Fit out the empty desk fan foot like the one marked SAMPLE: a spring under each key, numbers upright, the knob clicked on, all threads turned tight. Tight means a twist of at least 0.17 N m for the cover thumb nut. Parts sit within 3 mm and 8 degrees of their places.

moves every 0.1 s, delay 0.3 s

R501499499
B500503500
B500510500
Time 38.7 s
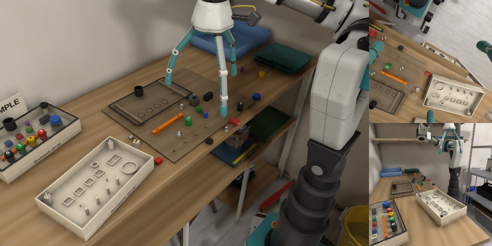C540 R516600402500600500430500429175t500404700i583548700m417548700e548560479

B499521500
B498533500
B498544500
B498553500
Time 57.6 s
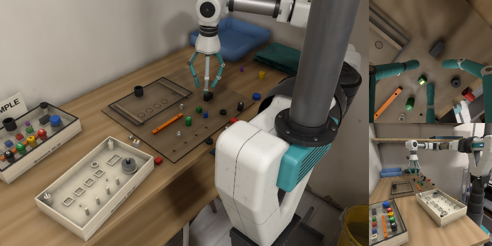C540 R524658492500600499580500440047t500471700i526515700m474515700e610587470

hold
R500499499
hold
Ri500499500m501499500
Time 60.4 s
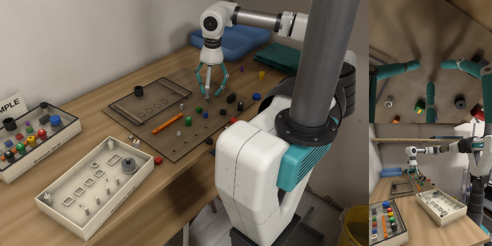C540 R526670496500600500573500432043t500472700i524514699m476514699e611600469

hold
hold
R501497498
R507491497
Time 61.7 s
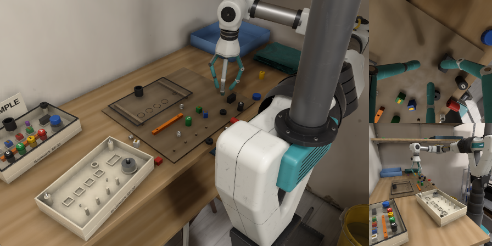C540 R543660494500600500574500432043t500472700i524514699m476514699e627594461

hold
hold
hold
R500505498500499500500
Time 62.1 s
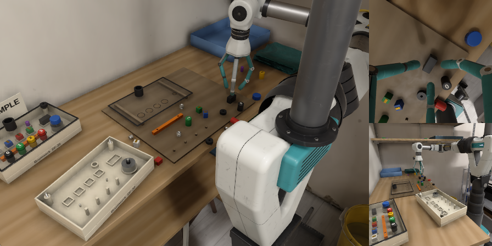C540 R548661493500600500574500432043t500472700i524514699m476514699e630592459

R500511498
R500517498
R500520499
R500518499
R500515499
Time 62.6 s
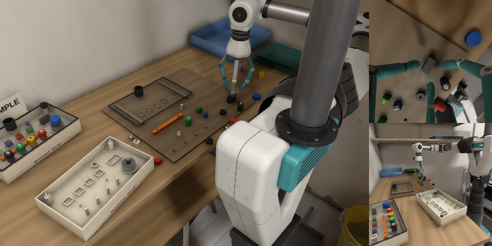C540 R548663493500600500574500433043t500472700i524514699m476514699e631592459

R500509499
hold
hold
R500499498
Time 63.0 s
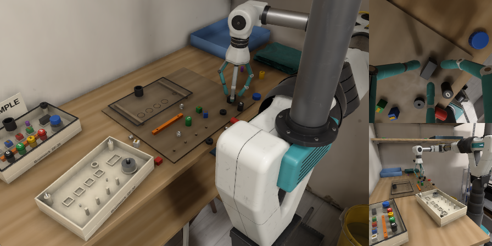C540 R548669493500600499574500433043t500472700i524514699m476514699e631593459

hold
hold
Rt500505500i497498501m503498501
hold
Rt500505500i496498500m504497500
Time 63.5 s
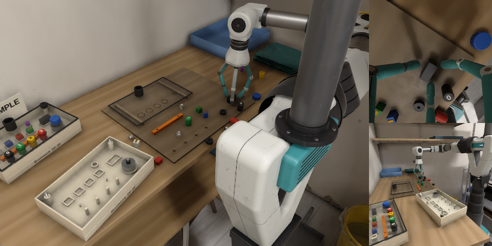C540 R548670493500600500574500433043t500472700i524514699m476514699e631593459

Rt500505500i495497500m505497500
Rt500505500i495497500m505497500
Rt500505500i495497500m505497500
Rt500501500i495497500m505497500
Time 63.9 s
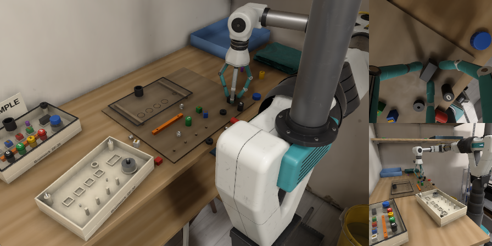C540 R548670493500600500574500433032t500479700i520511700m480511700e631593459

Ri499499500m505497500
Rm505496499
Rt500504499i497498499m503498499
Rt500509497i491494497m507495497
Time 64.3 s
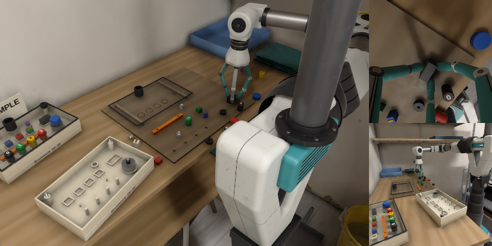C540 R548670493500600500574500433024t500480700i515509700m486509700e631593459

Rm506495497
R499493498i495495498
R496484496t500506498m503494498
R488477488500499500500
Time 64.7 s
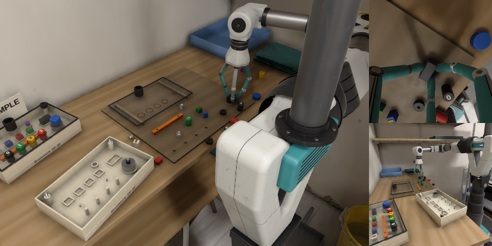C540 R548670493500600500574500433018t500482699i511508699m489509699e631593459

R475476477
R463479466500498499500i498495499m502494499
R453482457500498499500
R447484453500497499500
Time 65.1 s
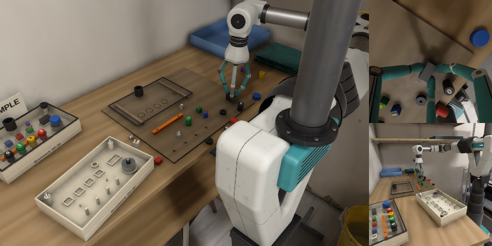C540 R545665491500600500575500433018t500481699i511508699m489508699e629594460

R445487450500497500500t500507498i499494499
R445488450500497500500
R445489450500497500500e444517519
R445490450500497500500
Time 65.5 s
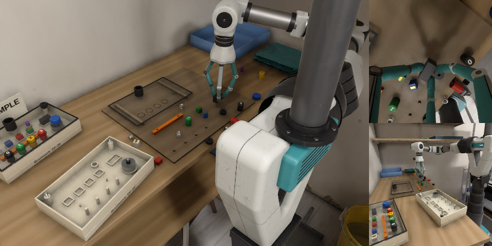C540 R529660477500600500577499436018t500481699i511508699m489508699e616600467

R444491449500497500500e437508515
R444492449500497500500e434502512
R444493450500497501500e436490510
R445494450500497501500e436483507
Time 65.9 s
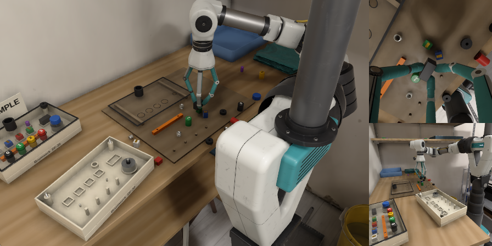C540 R511657462501600500579499438018t500481699i512507699m489507699e596605474

R445494450500497501500e434482503
R445495450500497500500e431488498
R445496449500497500500e431488494
R445498449500497500500e432486490
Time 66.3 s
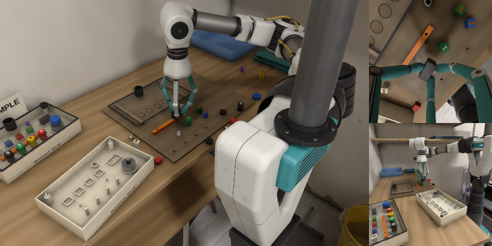C540 R493655447500600500581500441018t500481699i512507699m489507699e574601477

R445499449500497501500e433488485
R445500450500497501500
R445503450
R448506453500498501500
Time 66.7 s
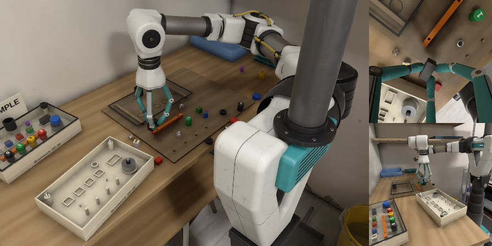C540 R475655432501600500583499444018t500481699i512507699m489507699e550597474

R453510457500498501500
R463514466500498501500
R475520476
R486519486
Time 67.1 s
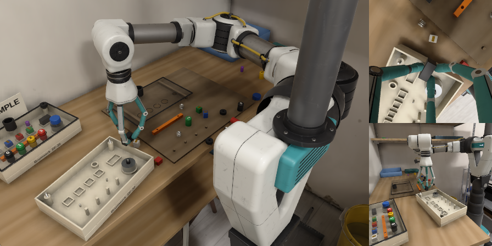C540 R458656417500600500584500446018t500481699i512507699m489507699e529597467

R494513493500499500500
hold
R500501498
R500499498500500501500
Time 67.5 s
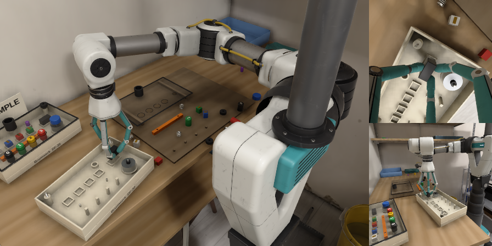C540 R451662411500600500585500447018t500481699i512507699m489507699e523600462

R501499499
hold
hold
hold
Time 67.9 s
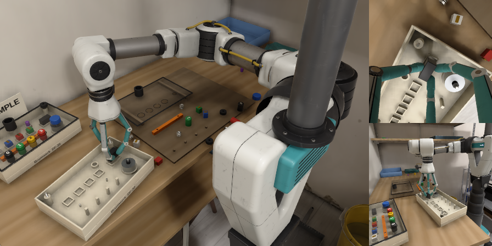C540 R451663411500600500585500447018t500481699i512507699m489507699e523600462

hold
R501500498499501501500
R502501498498502502500
R502502499
R502503499499501502500
R501504499
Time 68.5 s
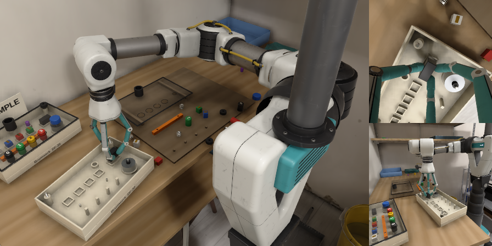C540 R451663411499600499585500447018t500481699i512507699m489507699e524601463

R500505498
R500505498
R500505499
R500504499
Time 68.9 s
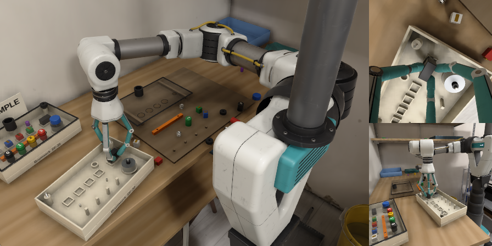C540 R451664411497600498584501446018t500481699i512507699m489507699e525602464

R500504499
hold
hold
hold
